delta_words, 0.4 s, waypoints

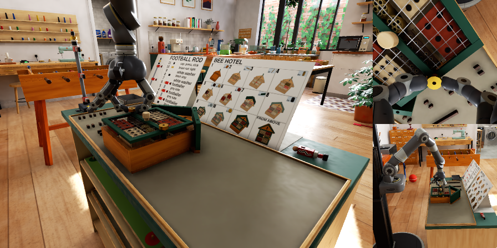R -180 200 630, 0 100 0, -100 0 7, 21, tips 0 -24 158, 30 125 157, 0 20 161, -30 124 158. Camera 309, 0 36 93, 100 0 0

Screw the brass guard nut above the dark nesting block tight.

R right 1 away 2 cw 51 close 17t500511495i500489508m500486492r500488510
